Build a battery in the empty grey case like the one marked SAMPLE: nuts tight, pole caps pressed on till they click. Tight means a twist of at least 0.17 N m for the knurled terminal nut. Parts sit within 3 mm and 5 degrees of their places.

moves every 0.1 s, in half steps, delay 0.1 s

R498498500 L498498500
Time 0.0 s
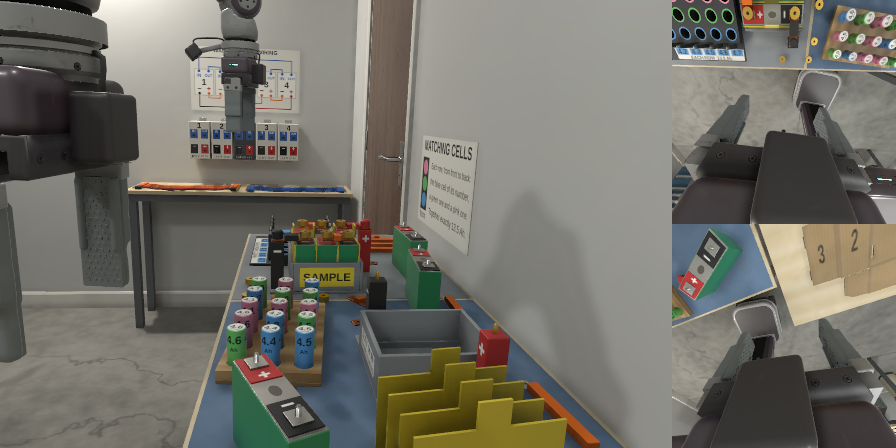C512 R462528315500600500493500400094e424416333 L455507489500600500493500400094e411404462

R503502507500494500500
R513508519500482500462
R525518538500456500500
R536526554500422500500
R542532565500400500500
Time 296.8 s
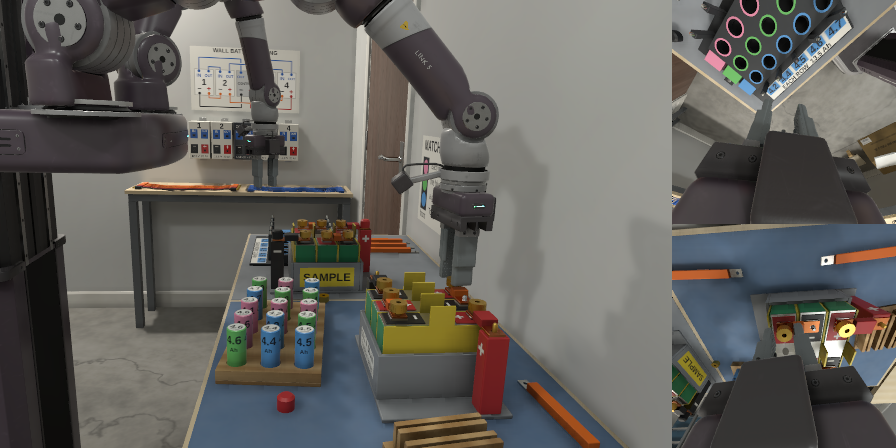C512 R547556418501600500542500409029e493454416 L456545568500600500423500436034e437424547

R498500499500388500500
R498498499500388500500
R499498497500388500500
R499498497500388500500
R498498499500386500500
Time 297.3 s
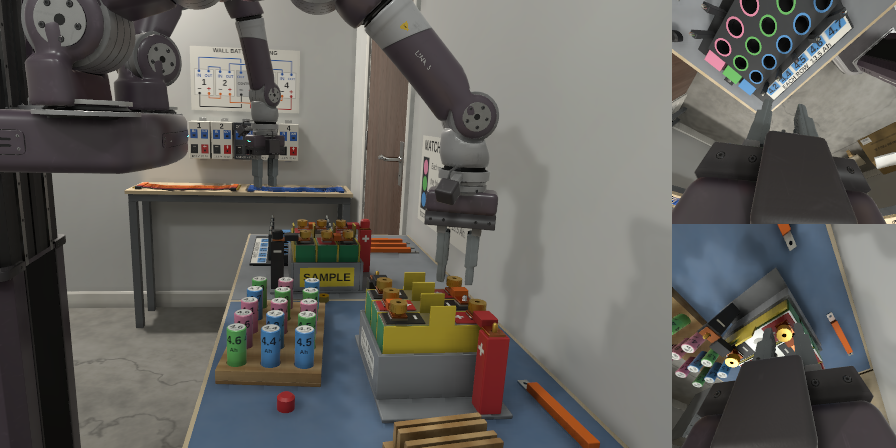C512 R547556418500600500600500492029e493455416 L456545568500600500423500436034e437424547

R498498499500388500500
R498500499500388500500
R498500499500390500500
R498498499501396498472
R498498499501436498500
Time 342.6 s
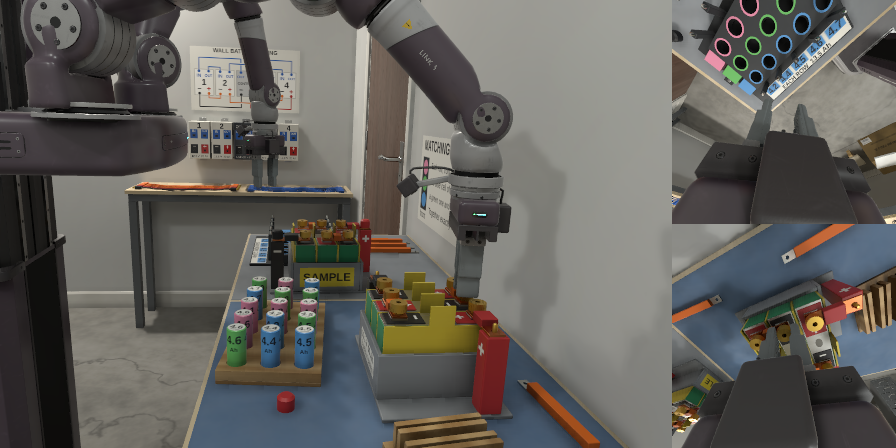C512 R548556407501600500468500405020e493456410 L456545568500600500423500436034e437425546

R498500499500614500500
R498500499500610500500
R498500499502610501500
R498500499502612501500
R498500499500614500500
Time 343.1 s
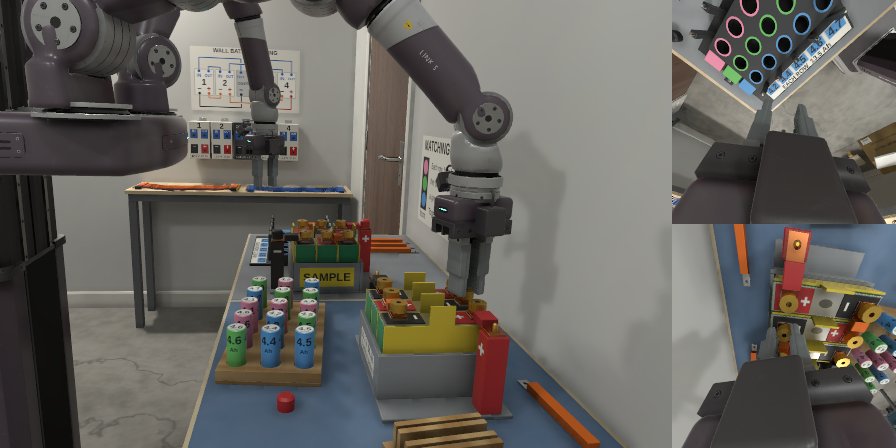C512 R548556407500600500402500482020e493457410 L456545568500600500423500436034e437425546

R498500499500612500500
R498500499500612500500
R498500499500612500500
R498500499500612500500
R498500499500604500500
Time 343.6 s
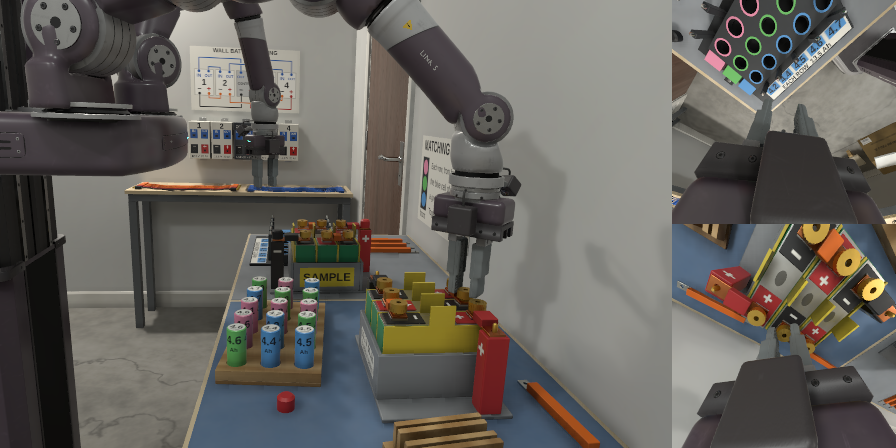C512 R548556407500600500436500577020e493457410 L456545568500600500423500436034e437425546

R498500499500564500500
R498500499500524500500
R498500499500504500500
hold
R498500499500500500510
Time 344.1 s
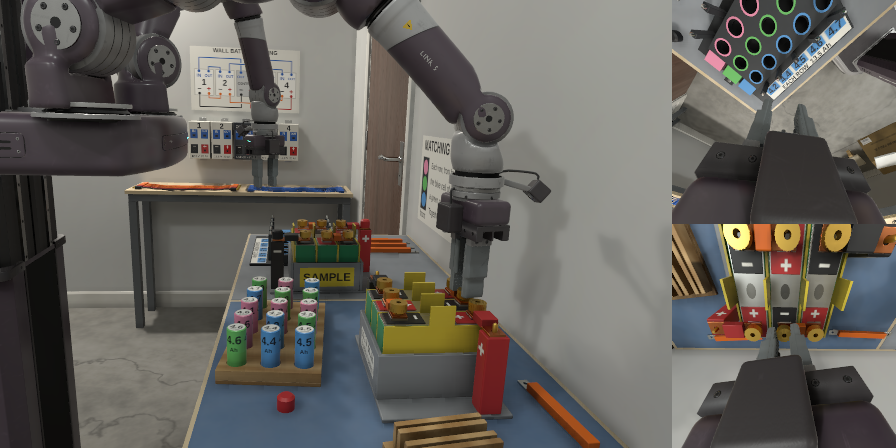C512 R548556407500600500471500596020e494457410 L456545568500600500423500436034e437425546

R498500499500500500509
hold
hold
R498496499500492500500
R498496499500452500500
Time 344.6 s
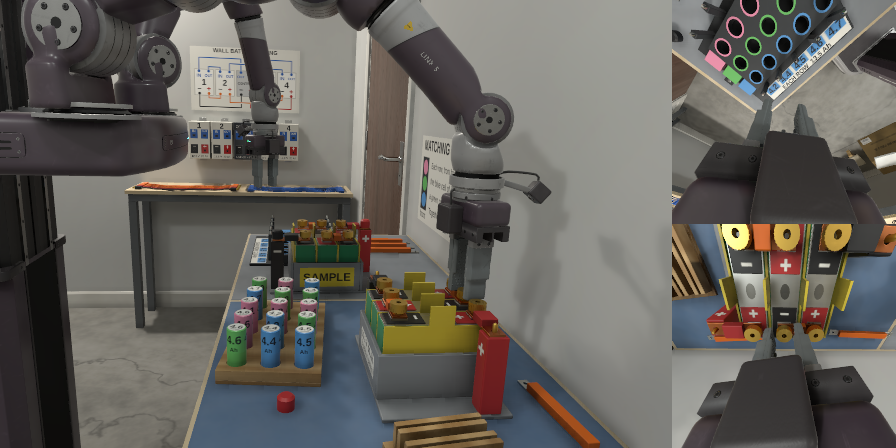C512 R548556407500600500470500595029e494457410 L456545568500600500423500436034e437425546

R498496499500410500500
R498498499500392500500
R498498499500390500500
R498498499500390500500
R498498499502388501500
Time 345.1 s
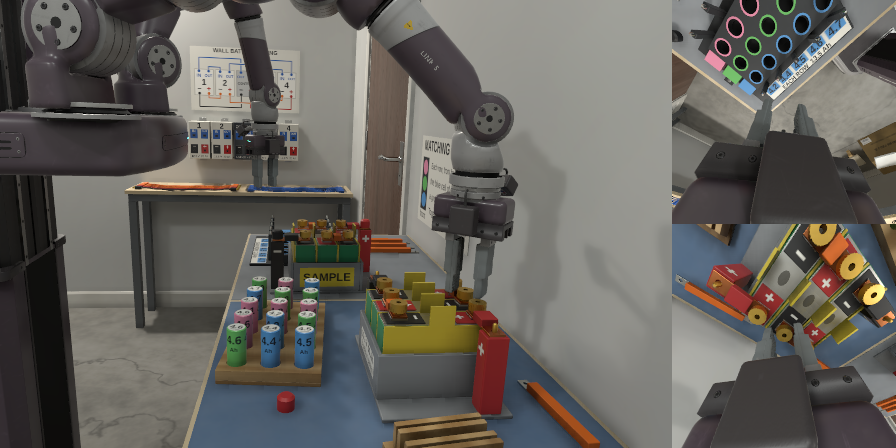C512 R548556407500600500408500539029e493457410 L456545568500600500423500436034e437425546

R498498499502388501500
R499498497500388500500
R498498499500388500500
R498498499500390500500
R498498499500388500500
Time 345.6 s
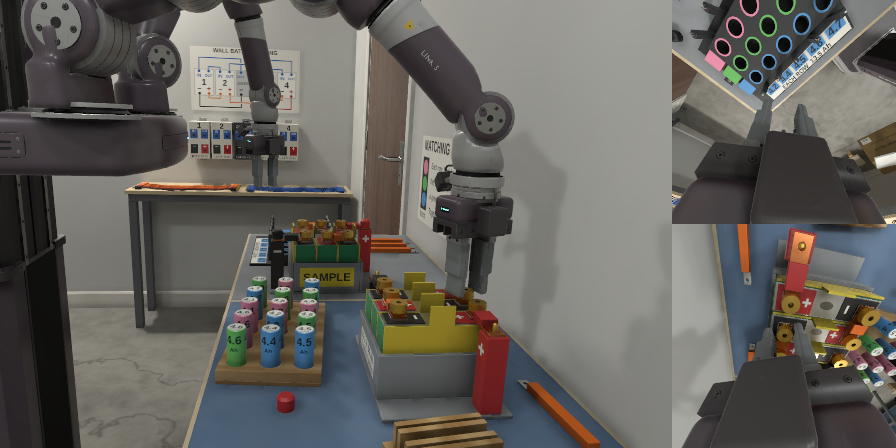C512 R548556407500600500421500439029e494457410 L456545568500600500423500436034e437425546

R498498499500388500500
R498498499500386500500
R498498499500388500500
R498498499502388501500
R498498499500388500500
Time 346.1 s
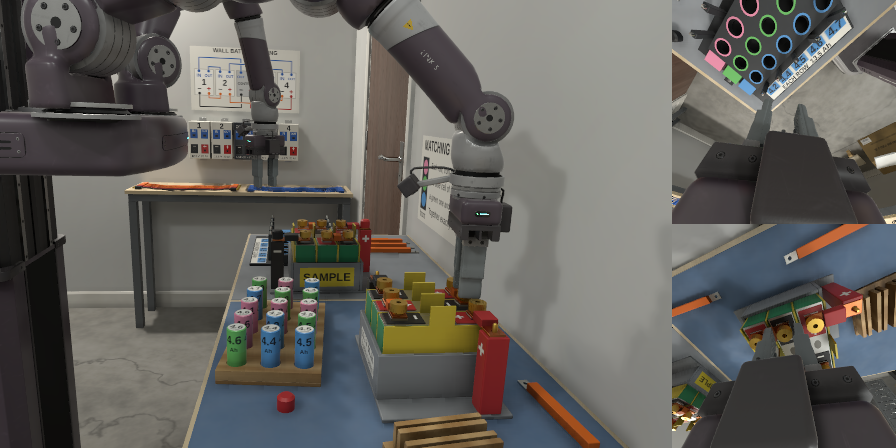C512 R548556407500600500515500401029e494457410 L456545568500600500423500436034e437425546

R498498499500390500500
R496498498500388500500
R498498499500388500500
R498498499500388500500
R498498499500386500500
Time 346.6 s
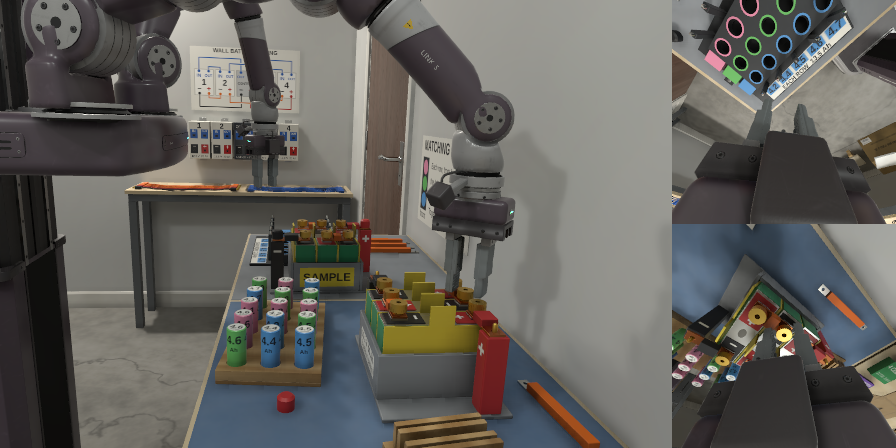C512 R548556407500600500593500464029e494457410 L456545568500600500423500436034e437425546

R498498499501388498500
R498498499501388498500
R498498499500388500500
R498500499500388500500
R498500499500396500472
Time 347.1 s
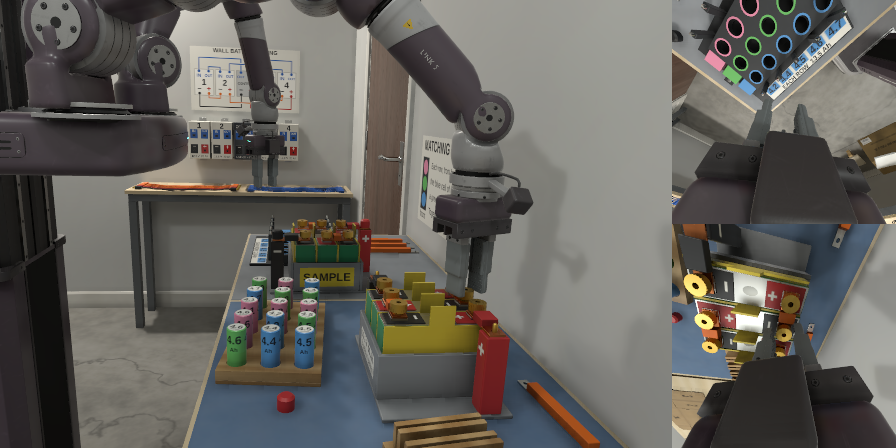C512 R548556407500600500577500564029e494457410 L456545568500600500423500436034e437425546

R498498499500436500500
hold
hold
R498498499501508498500
R498498499501546498500
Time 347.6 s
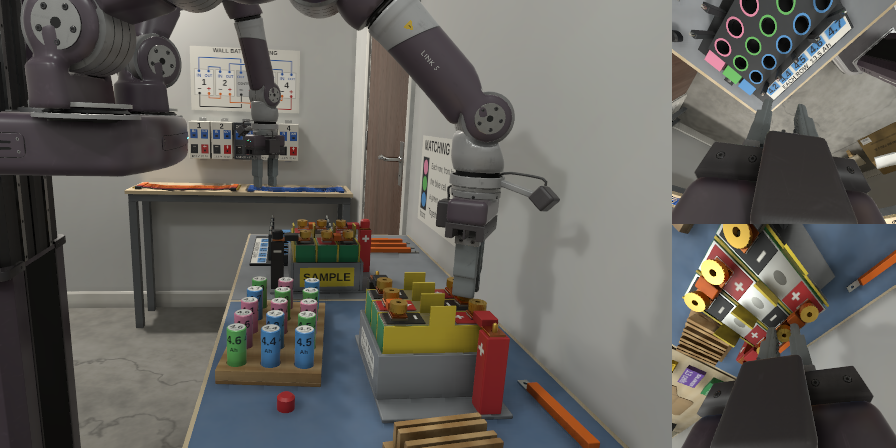C512 R548556407500600500548500588020e494457410 L456545568500600500423500436034e437425546

R498498499500586500500
R498498499500604500500
R498498499500608500500
R498498499500606500500
R498498499500608500500
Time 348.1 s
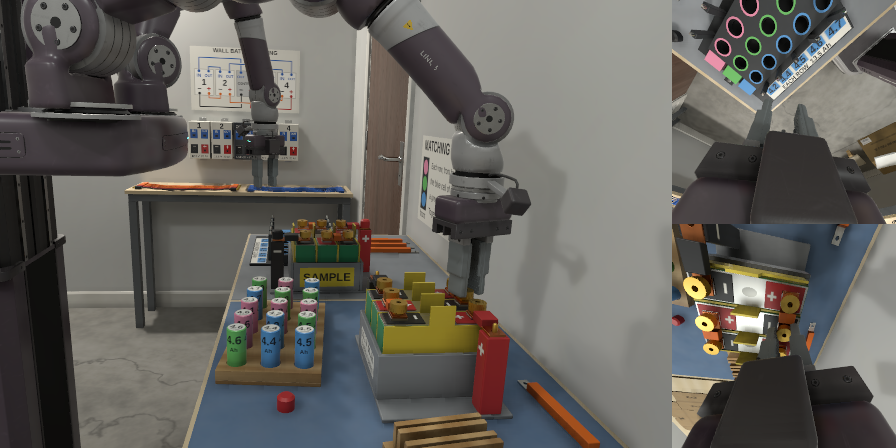C512 R548556407500600500597500524020e493457410 L456545568500600500423500436034e437425546

R498498499500608500500
R498498499500608500500
R498498499500608500500
R498498499500608500500
R498498499500608500500
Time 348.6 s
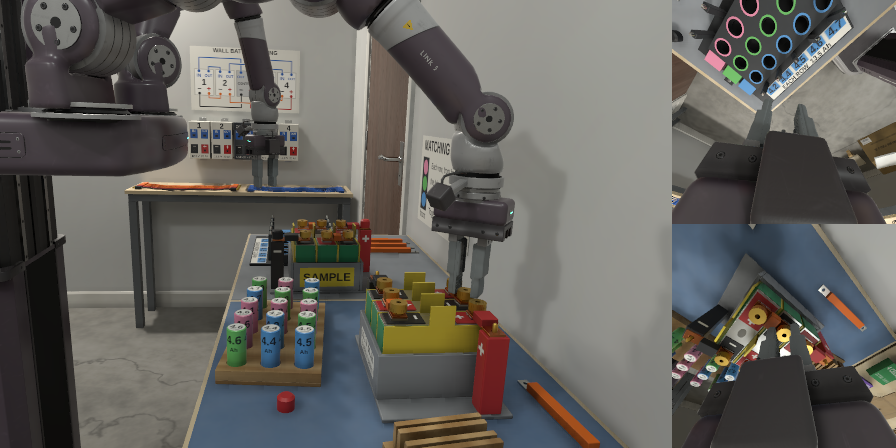C512 R548556407500600500572500430020e493457410 L456545568500600500423500436034e437425546

R498498499500608500500
R498498499500606500500
R498498499500608500500
R498498499500608500500
R498498499500608500500
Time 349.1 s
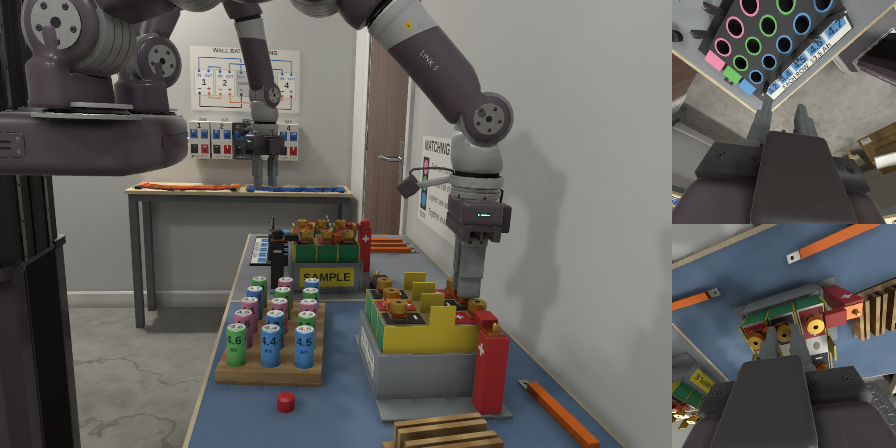C512 R548556407500600500478500402020e493457410 L456545568500600500423500436034e437425546

R498498499500608500500
R498498499500600500500
R498498499500564500500
hold
R498498499500504500500
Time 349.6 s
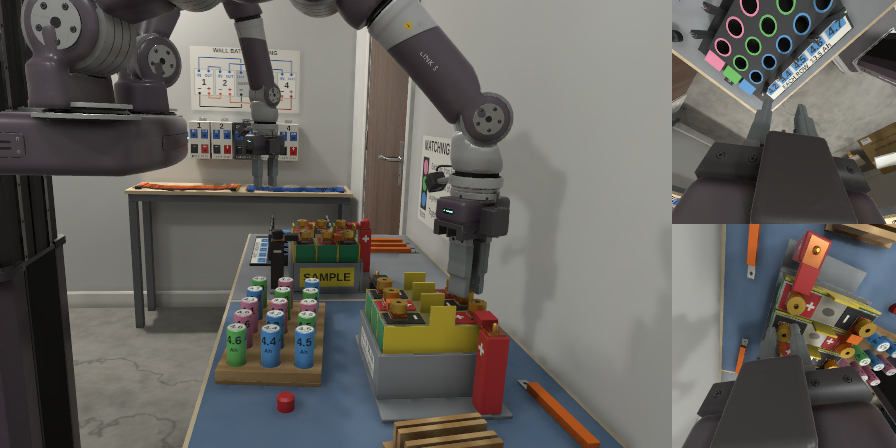C512 R548556407500600500416500446020e493457410 L456545568500600500423500436034e437425546

hold
R498498499500506500500
R498498499500536500500
R498498499500562500500
R498498499500548500500
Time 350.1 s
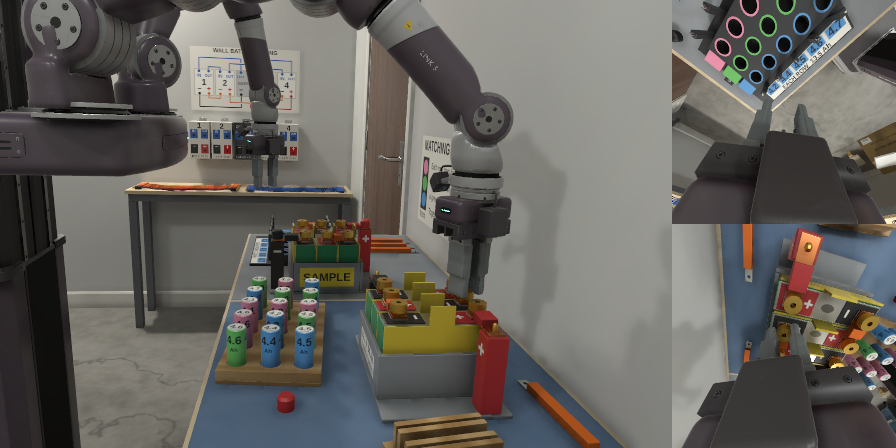C512 R548556407500600500407500462020e493457410 L456545568500600500423500436034e437425546

hold
hold
hold
R498498499500520500500
R498498499500534500511
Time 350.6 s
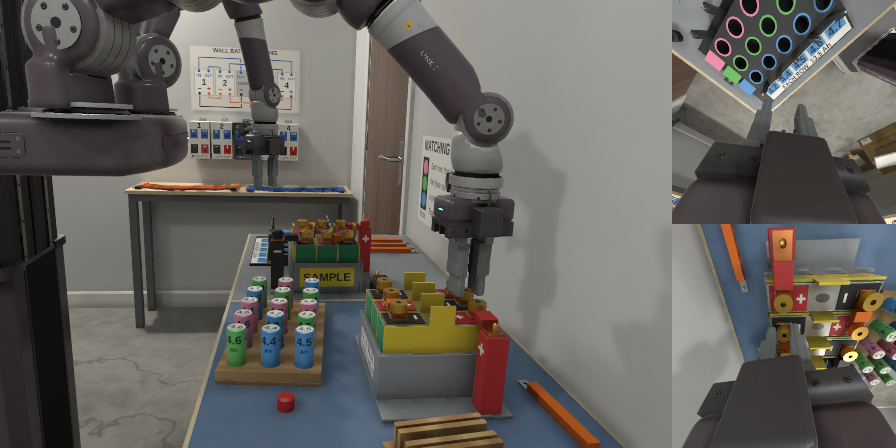C512 R548556407500600500403500476020e493457410 L456545568500600500423500436034e437425546

R498498499500526500500
hold
hold
hold
hold
R494482498
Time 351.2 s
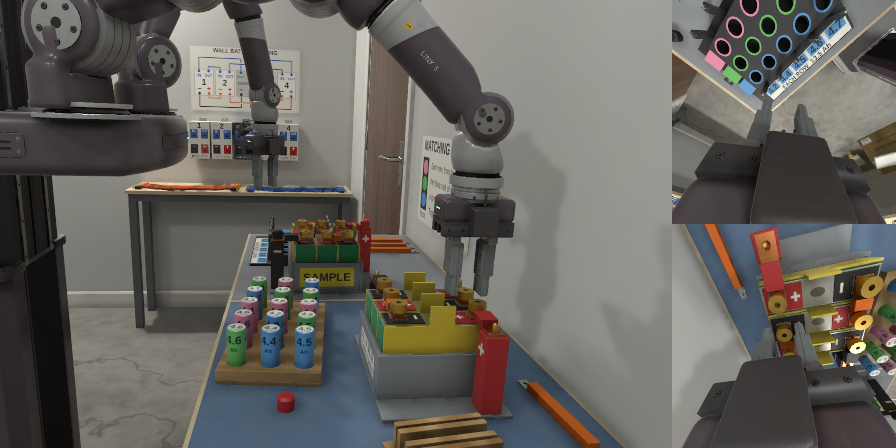C512 R548556407500600500400500491031e494457410 L456545568500600500423500436034e437425546

R487466494500502500500
R465458485500506500500
R439462474500510500500
R414474463500514500500
R395488455500516500500
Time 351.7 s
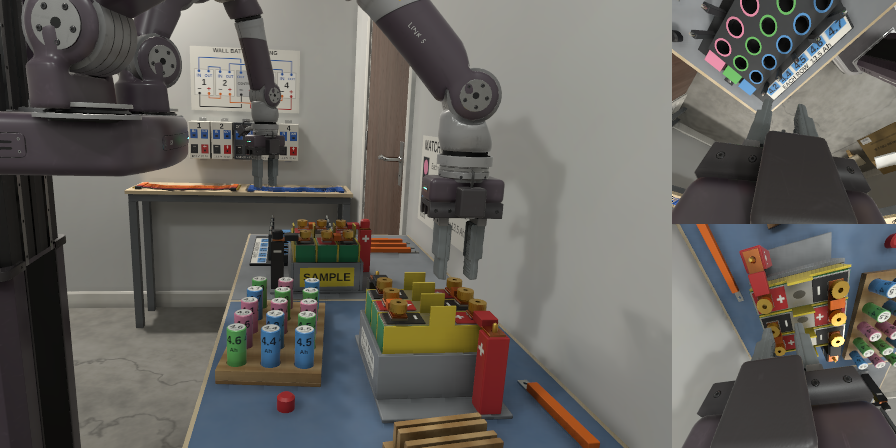C512 R539548403501600500400501496031e487442407 L456545568500600500423500436034e437425546

R386496451502518501500
R384498450501518503500
R386500451499516502500
R386504451499516502500
R393522456499516502500
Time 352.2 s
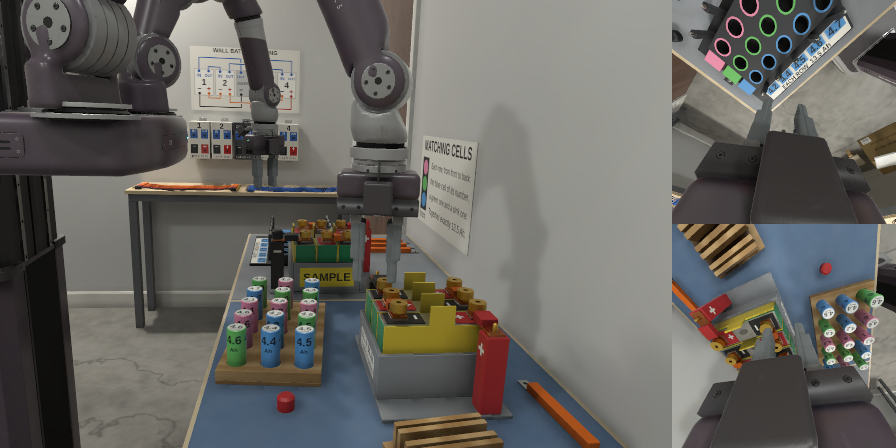C512 R509548390501600500401501512031e473430398 L456545568500600500423500436034e437425546

R404542460499516502500
R428570471499512502500
R454592480
R474598489
R489586495
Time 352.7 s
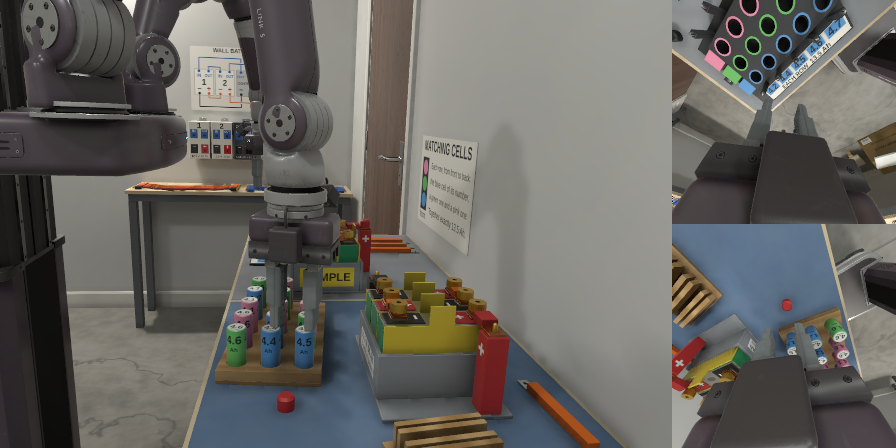C512 R490565382500600500403500522031e475443389 L456545568500600500423500436034e437425546

R494560499
R497536501
R497516501
hold
hold
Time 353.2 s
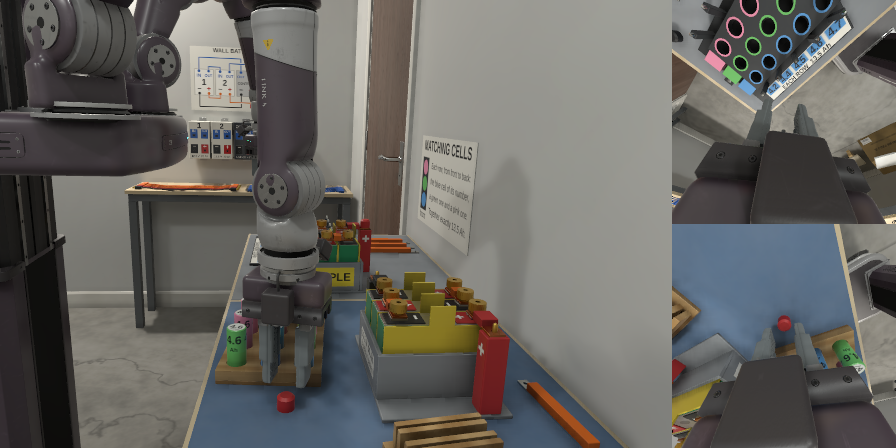C512 R489577382500600500402500522031e478452387 L456545568500600500423500436034e437425546

R498516499
R498530499
R498532499
R498526499
R498514499
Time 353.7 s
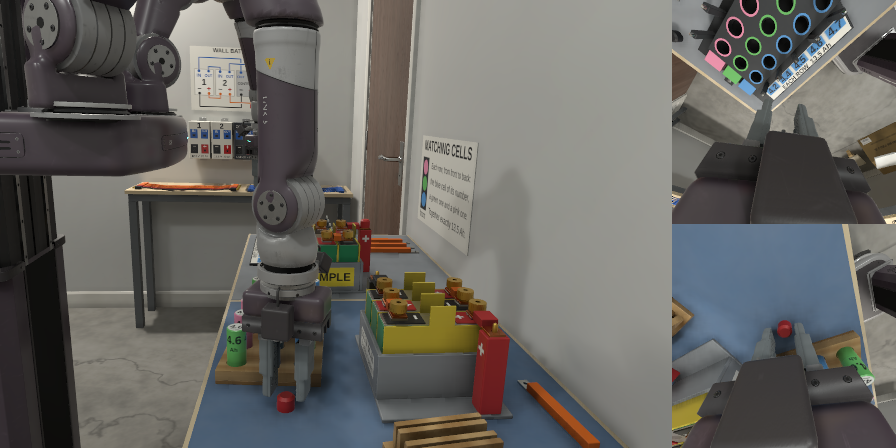C512 R489583382500600500403500522031e480458386 L456545568500600500423500436034e437425546

R498502499
hold
R498498499500500500470
hold
hold
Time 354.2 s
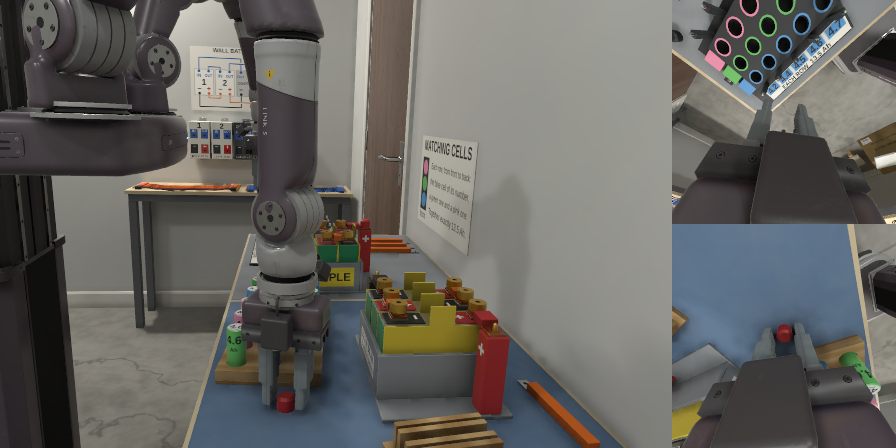C512 R489584382500600500403500522021e480459386 L456545568500600500423500436034e437425546

hold
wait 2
R500480500
R500458500
R498434499
R497412501
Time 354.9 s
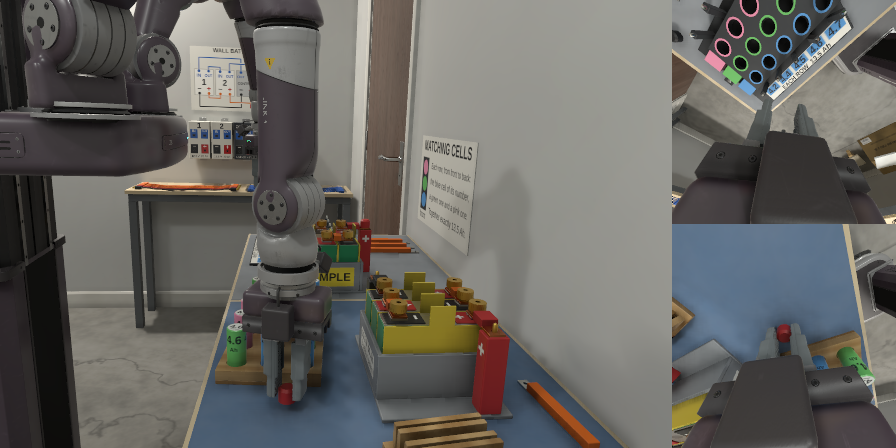C512 R490578382500600500402500522021e478451387 L456545568500600500423500436034e437425546

R498396499
R498392499
R498406499
R498424499
R498442499
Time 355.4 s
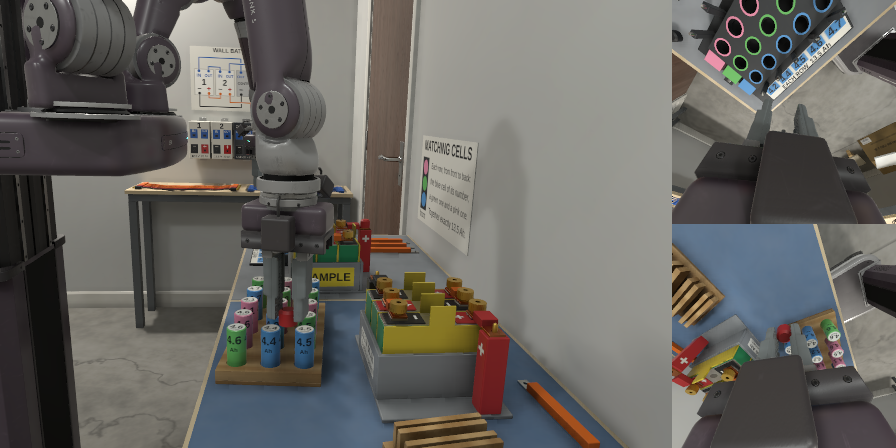C512 R489552382501600500402501522021e467429392 L456545568500600500423500436034e437425546

R500458500
R500478500
hold
hold
hold
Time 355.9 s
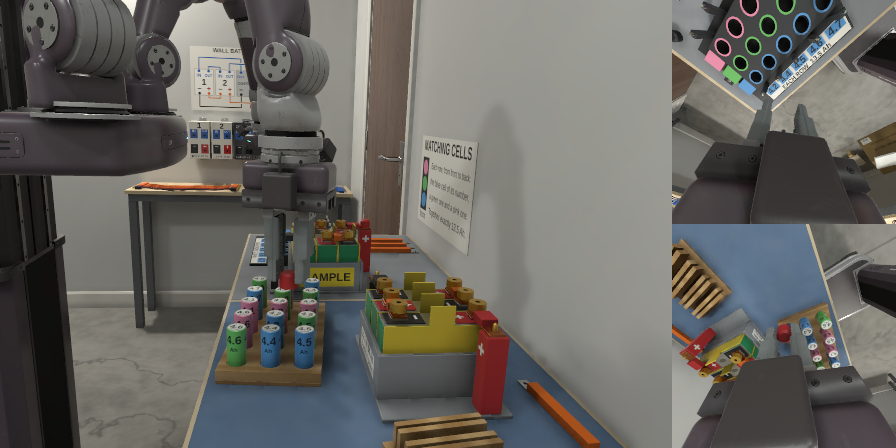C512 R490545382500600500402500522021e464424393 L456545568500600500423500436034e437425546

hold
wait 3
B503500495
B510500481
R498500499 B519500463
B525500450
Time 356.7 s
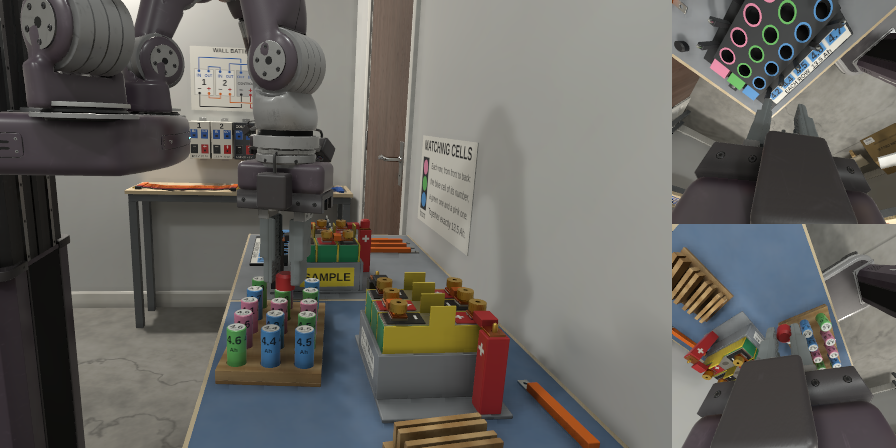C512 R488545377501600500404501528021e465424390 L465545566501600500420501440034e446425544

B528500446
B526501450
B519501462
B509500481
hold
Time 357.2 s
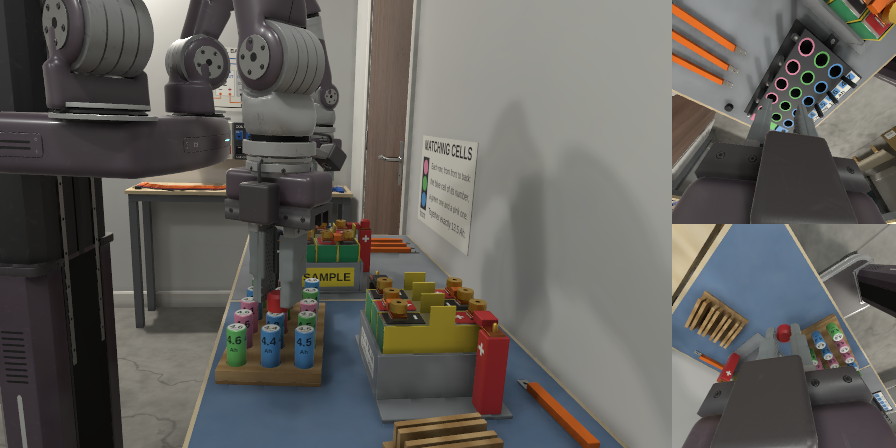C512 R487546366500600500409500542021e464424382 L494545555500600500412500453034e469425537

hold
hold
hold
hold
hold
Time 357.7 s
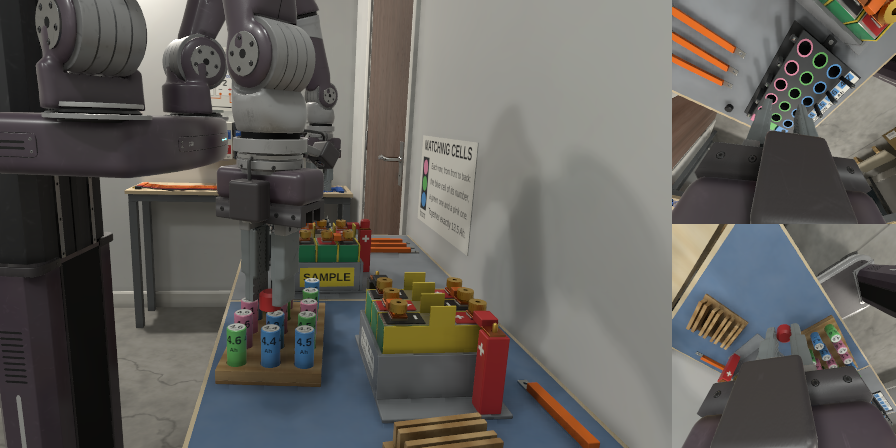C512 R487545366500600500409500542021e464424382 L493545555500600500412500453034e469425537

hold
hold
R513498505500498500500
R535498509500494500500
R566500517500486500500
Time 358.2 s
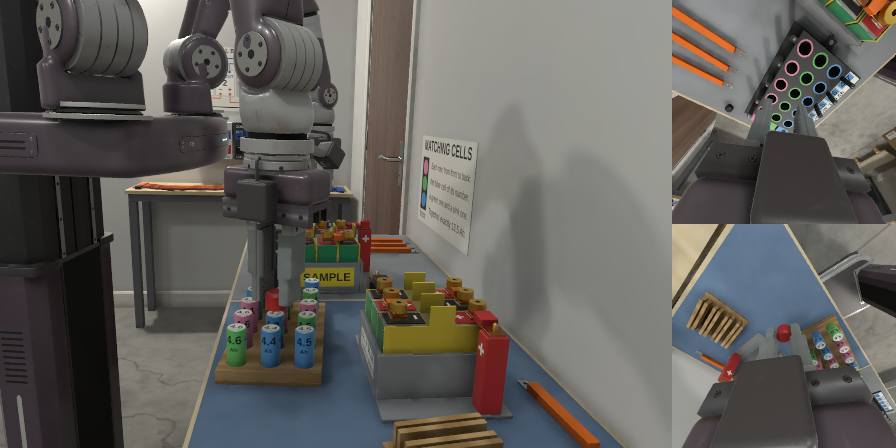C512 R490545367500600500408500540021e467425383 L493545555500600500412500453034e469425537

R591500524500478498500
R606500530500474498500
R612498533500472498500
R612498533500470498500
R614498531500470498500
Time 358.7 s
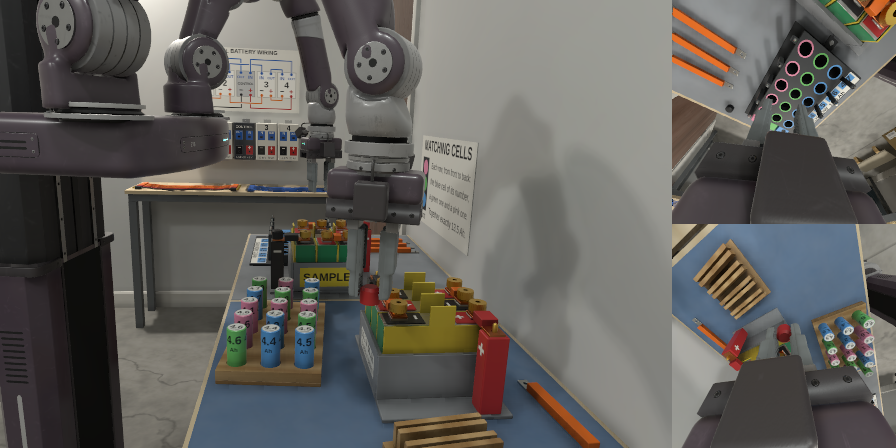C512 R518545374499600499402499517021e480432390 L493545555500600500412500453034e469425537

R616500532500470498500
R612500531500472498500
R598502528500474498500
R581504523501478496500
R554508515501486496500
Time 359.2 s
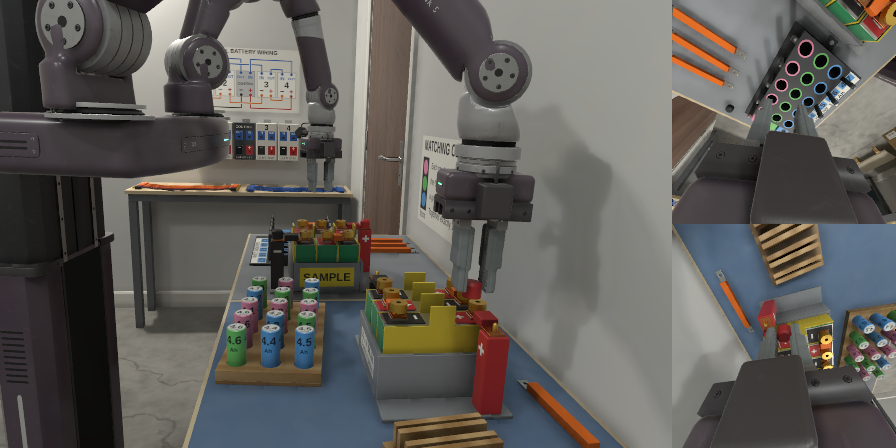C512 R546546382499600499400499493021e493446395 L493545555500600500412500453034e469425537

R529510508
R512506502
hold
hold
hold
R498512498
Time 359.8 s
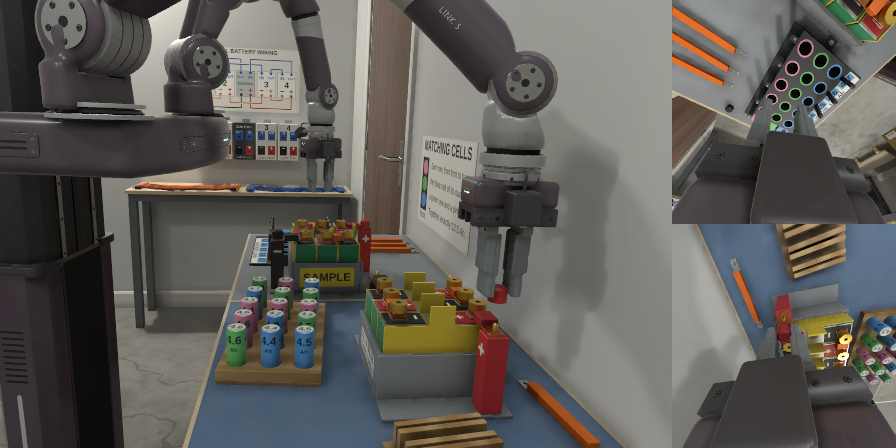C512 R551547383500600500400500490021e495450396 L493545555500600500412500453034e469425537

R497524493
R497530493
R499530496
R498526498
R496520499
